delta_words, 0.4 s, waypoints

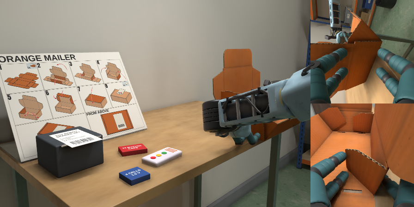R 375 246 1024, -64 30 -70, -74 -4 67, 49, tips 19 -32 131, 19 32 131, -19 31 131, -19 -32 131. L 272 219 785, 60 30 74, -3 94 -35, 47, tips 19 32 131, 19 -31 131, -19 -33 131, -19 32 131. Base. Camera 1057, 0 19 98, 100 1 0

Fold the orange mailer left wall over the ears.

R down 7 near 1 tipaway 1 close 15t499501500i500491499m500500500r500503501 L right 34 down 14 away 6 tipnear 2 ccw 21 tipright 24 open 1t500501501i500499500m500501500r500500500
